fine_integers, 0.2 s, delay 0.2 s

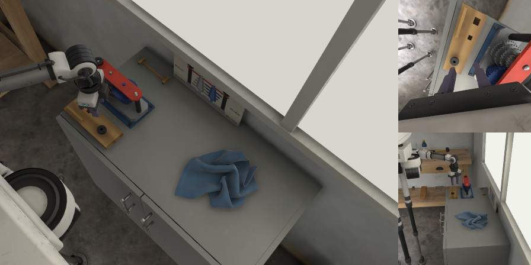R 534 249 121, 1 1 -100, 81 59 1, 42. Base. Camera 292 -293 1081, 37 25 -90, 67 -73 7
53383,24923,12052,14216,27965,145,4156,0,0,0

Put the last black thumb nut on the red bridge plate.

51527,22879,9284,11769,29089,161,4156,1,4,0
